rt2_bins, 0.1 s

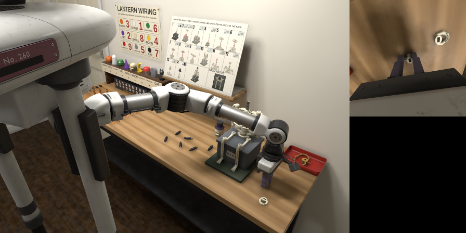R 514 -575 814, 0 -1 -100, -93 38 0, 24. Base. Camera -223 -500 1482, 81 31 -50, 35 -94 -2

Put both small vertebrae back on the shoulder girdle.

0 128 128 128 128 128 128 222 128 128 128
